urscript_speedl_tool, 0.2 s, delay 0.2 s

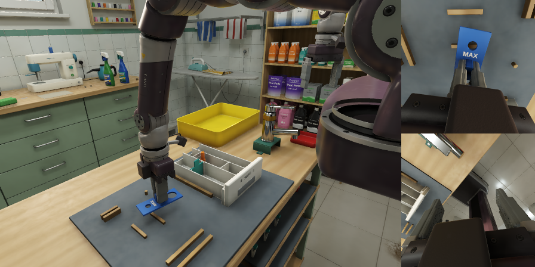R 390 166 771, -1 100 1, 99 1 15, 94. L -119 400 503, 0 100 -1, -61 0 79, 11. Base. Camera 473, -1 40 92, 100 3 0

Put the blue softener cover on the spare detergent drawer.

speedl(in_tool([0.002, 0.001, 0.001, 0.00, 0.00, 0.00]), a=5) # right
rq_move(0) # right
speedl(in_tool([-0.179, 0.113, -0.072, -0.01, 0.01, 1.17]), a=5) # left
rq_move(255) # left
set_base([0.000, 0.000, 0.00])
